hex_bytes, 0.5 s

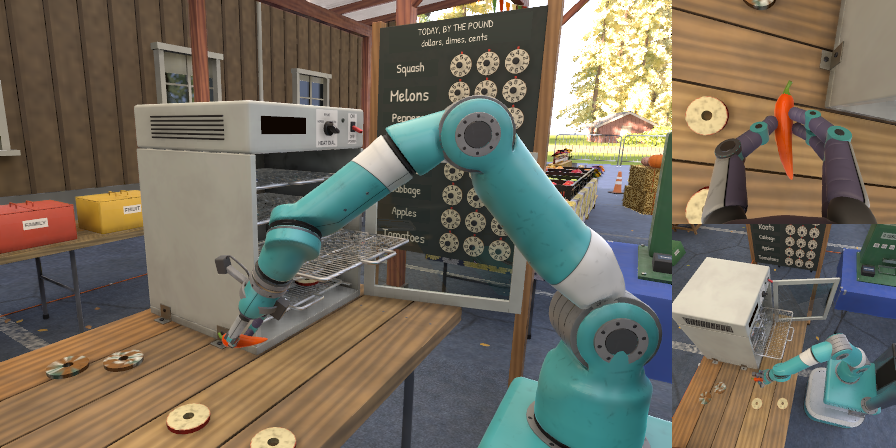R -156 331 653, -44 84 32, 36 -15 92, 11, tips 0 -13 122, 10 11 122, -10 14 123. Camera 1125, 0 21 98, 100 -1 0

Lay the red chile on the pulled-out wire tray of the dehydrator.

967A4C2DA83D89D6FCFFF80082F7F58007DA7FE8007DB7F6
